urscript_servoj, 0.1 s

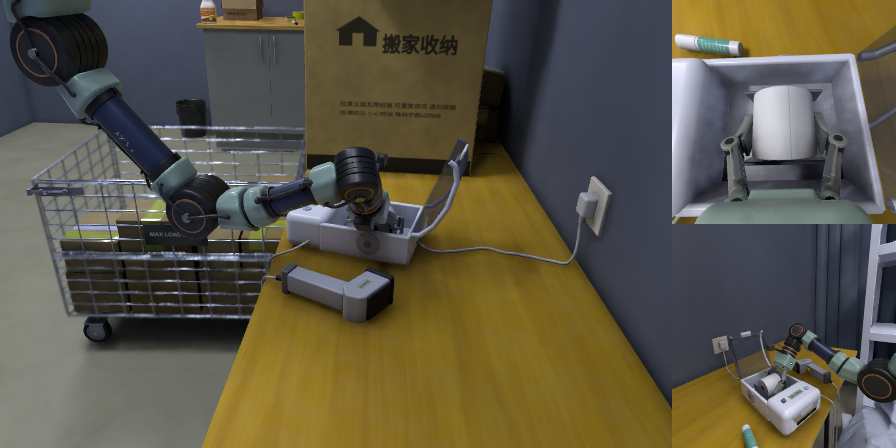R joints 10 35 79 45 -105 110, 556 65 39, 16 67 -73, 97 -24 0, 67. Torso joints 94. Base. Camera 550 -904 520, -7 89 -44, 100 8 1
servoj([0.1723, 0.6140, 1.3826, 0.7856, -1.8311, 1.9145])
rq_move(77)
set_torso([0.094])
set_base([0.000, 0.000, 0.0000])

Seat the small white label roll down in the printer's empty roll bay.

servoj([0.1711, 0.6111, 1.3842, 0.7781, -1.8290, 1.9134])
rq_move(103)
set_base([0.000, 0.000, -0.0001])
